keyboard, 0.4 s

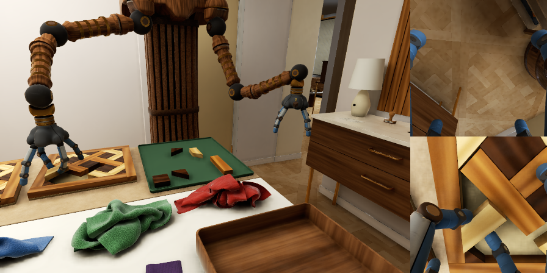R -584 416 828, 0 100 0, 92 0 -39, 34, tips 0 -26 177, 116 0 176, 0 28 179, -116 0 177. L 464 348 1192, 0 100 0, -90 0 -43, 195, tips 0 110 179, 110 0 179, 0 -110 179, -110 0 179. Base. Camera 466, 0 32 95, 100 -1 0

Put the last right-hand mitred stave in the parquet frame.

R> d1 f1 x14 thumb 0 -10 5 index -1 0 0 middle 0 15 6
